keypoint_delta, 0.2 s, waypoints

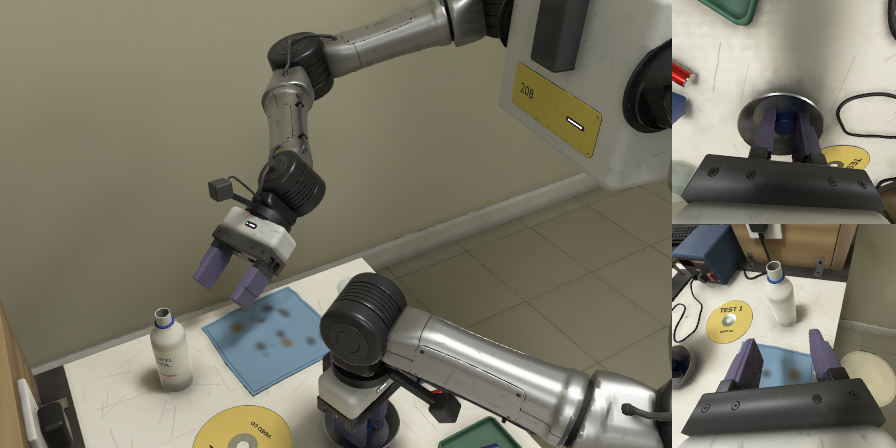R -153 560 636, -51 50 -70, -81 0 59, 58. L 26 634 473, 0 100 0, -67 0 -74, 23. Base. Camera 1413, 0 58 81, 100 1 0

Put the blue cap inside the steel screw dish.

R500500500 L500502500490500489510500511 B500500500
